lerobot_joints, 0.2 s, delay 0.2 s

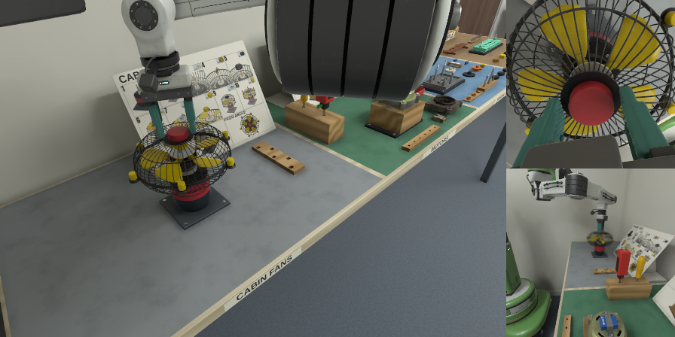R joints 56 89 -95 108 -93 85 -99, 750 -15 215, 0 0 -100, -49 -87 0, 56. Torso joints 517. Base. Camera 175 215 531, 65 -48 -59, -63 -78 -7
{"j1.pos": 56.3, "j2.pos": 88.9, "j3.pos": -95.2, "j4.pos": 107.6, "j5.pos": -92.7, "j6.pos": 85.3, "j7.pos": -99.2, "grip.pos": 60, "t1.pos": 517.3, "forward.pos": 0.0, "left.pos": 0.0, "turn_left.pos": 0.0}

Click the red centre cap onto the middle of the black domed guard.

{"j1.pos": 56.4, "j2.pos": 89.9, "j3.pos": -94.2, "j4.pos": 107.7, "j5.pos": -91.4, "j6.pos": 86.0, "j7.pos": -99.2, "grip.pos": 60, "t1.pos": 517.0, "forward.pos": 0.0, "left.pos": 0.0, "turn_left.pos": 0.0}
